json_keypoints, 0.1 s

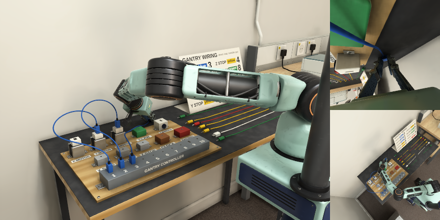R 664 79 24, 45 -61 -66, 80 60 0, 16. Base. Camera -309 676 514, 76 -53 -37, -58 -82 -1
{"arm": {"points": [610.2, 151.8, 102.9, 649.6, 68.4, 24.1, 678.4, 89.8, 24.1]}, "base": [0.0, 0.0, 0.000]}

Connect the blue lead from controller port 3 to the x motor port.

{"arm": {"points": [610.3, 152.0, 113.8, 654.8, 75.1, 32.5, 671.1, 86.9, 32.6]}, "base": [0.0, 0.1, 0.000]}
